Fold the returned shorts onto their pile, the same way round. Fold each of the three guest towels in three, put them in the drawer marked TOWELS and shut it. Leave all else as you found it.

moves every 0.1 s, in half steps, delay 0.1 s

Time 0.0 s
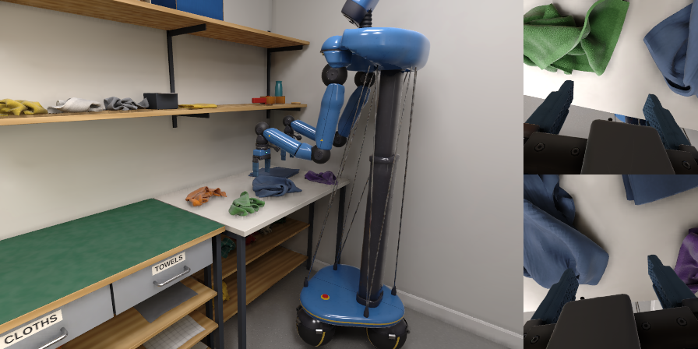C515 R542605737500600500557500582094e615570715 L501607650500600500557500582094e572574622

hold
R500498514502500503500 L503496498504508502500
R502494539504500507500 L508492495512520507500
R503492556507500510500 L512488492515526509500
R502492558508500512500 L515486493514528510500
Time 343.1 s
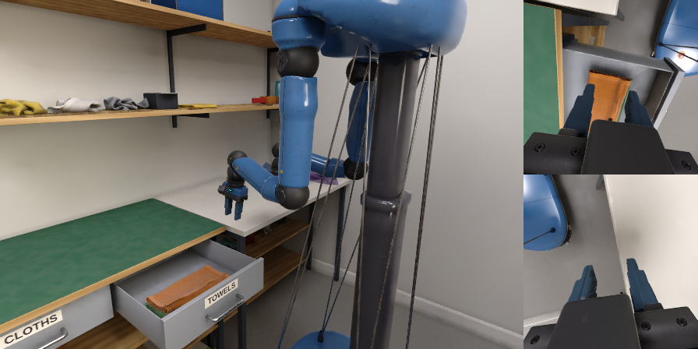C515 R517622592489599509424486564042e594575552 L475622542489599509576514437042e524575469

B504446498
B504449498
B503454499
B503458499
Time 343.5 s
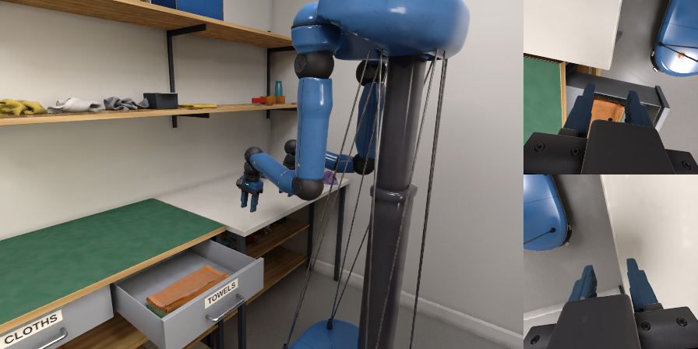C515 R531622612489599509424486564042e608575572 L489622562489599509576514436042e538575489

B503464499
B502469499
B502475499
B501481499
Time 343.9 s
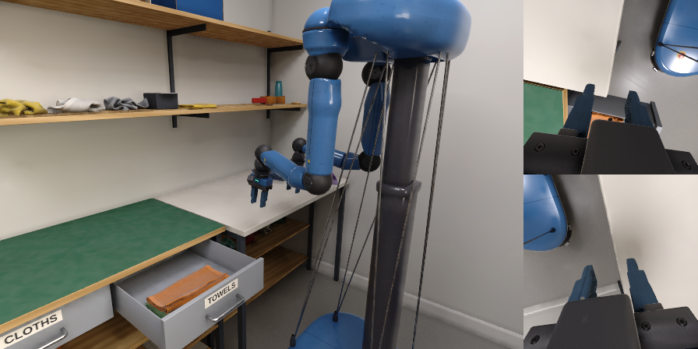C515 R541622625489599509425486564042e618575585 L498622575489599509576514436042e548575503

B501487500
B500493500
B502496499
B505494495
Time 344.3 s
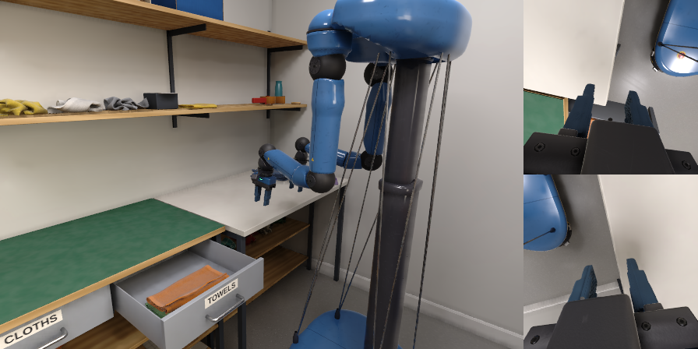C515 R544622629489599509425486564042e622575590 L501622579489599509575514436042e552575508

B510486491
B514478487
B518470484
B522464480
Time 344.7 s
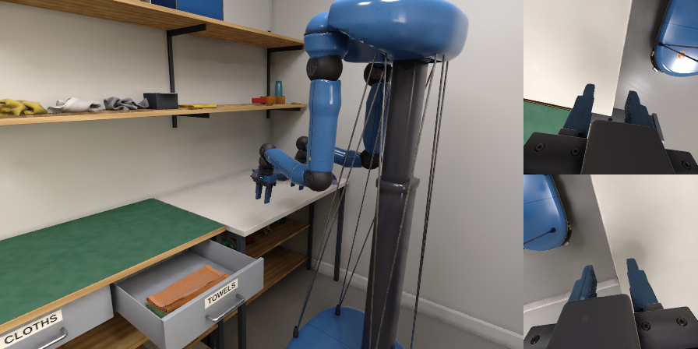C515 R547622638490599510427486567042e624575596 L503622589490599510573514434042e552575516

B526458477
B529454474
B531451471
B533448469
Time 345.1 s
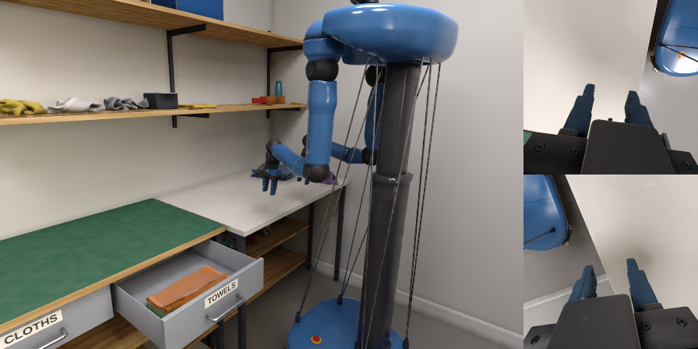C515 R559622665490599510432486572042e631575616 L511622620491599510568514428042e554575541

B534445468
B535442467
B535441466
B536442466
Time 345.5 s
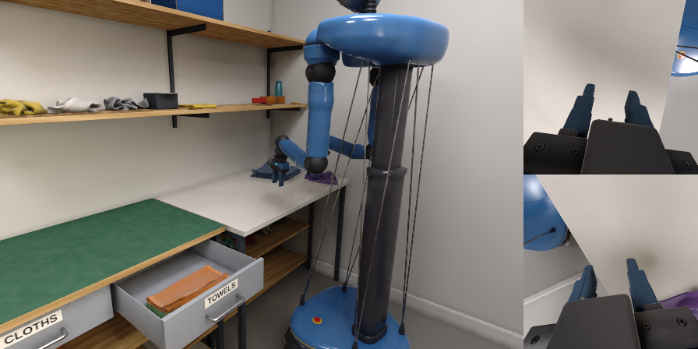C515 R577622698492599511440486578042e644575641 L524622658492599511561514422042e559575574

B535444467
B533446469
B531449471
B530453473
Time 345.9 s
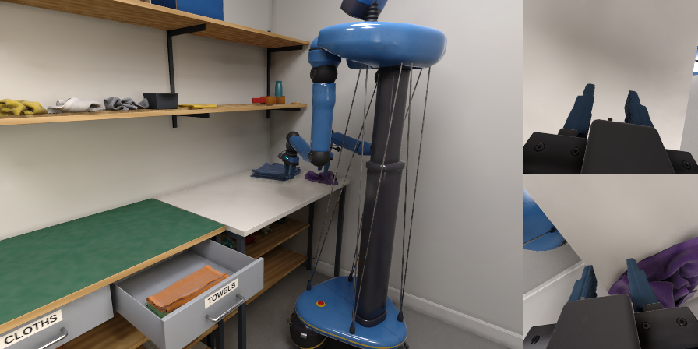C515 R598622729493599512448486584042e659575665 L542622694493599512552514416042e568575607

B527457475
B523463478
B519469481
B516476485
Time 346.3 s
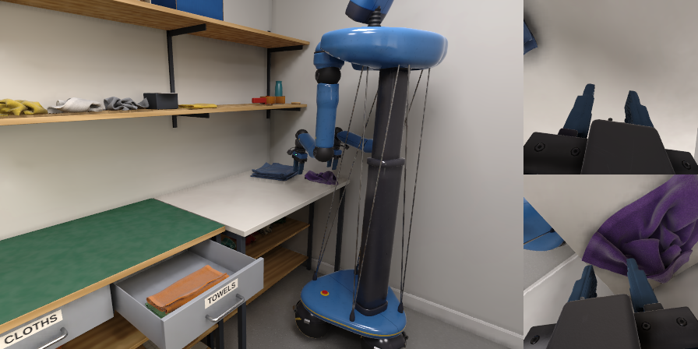C515 R616622750493599512454486588042e672575683 L558622720493599512546514412042e577575632

B512483490
B507490494
hold
R498498497
